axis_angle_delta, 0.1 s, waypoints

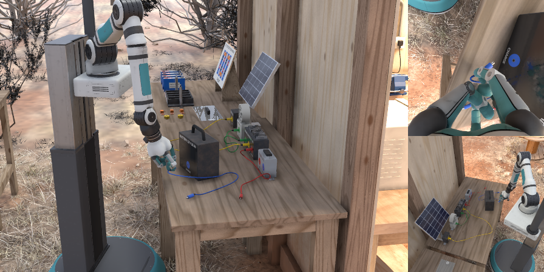R 407 -249 54, 30 20 -93, 95 -19 26, 33, tips 0 32 91, 8 -5 147, 7 13 151, -16 22 108, 18 6 106. Base. Camera 886 -2178 897, -16 93 -33, 99 17 -1

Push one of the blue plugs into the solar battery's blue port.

position: -0.3 2.4 -0.7; rotation: 0.43 0.11 -0.90 19.7; gripper: 1.8; thumb: 0.0 -0.4 1.0; index: -0.1 0.3 0.0; middle: -0.1 -0.5 -0.2; ring: 0.0 0.0 0.0; little: 0.5 0.2 -1.5
base: 0.0 0.1 0.0
